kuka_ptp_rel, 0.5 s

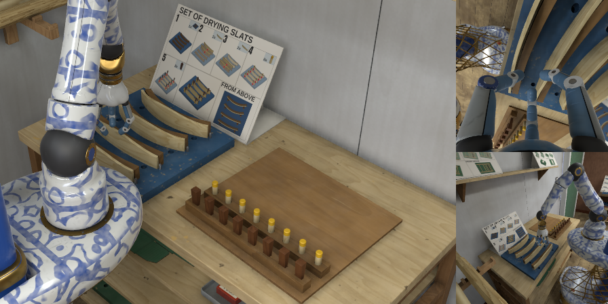R joints -27 28 14 119 -7 35 51, 361 253 140, -4 2 -100, 99 -11 -4, 32, tips 0 -24 147, 20 12 147, -21 12 147. Torso joints 560. Base. Camera -571 -1032 1240, 59 54 -60, 69 -73 2

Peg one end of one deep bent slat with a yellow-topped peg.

PTP_REL {A1 15.63, A2 -2.87, A3 -2.90, A4 6.23, A5 2.19, A6 -3.45, A7 -12.70}
GRIP(31.3)
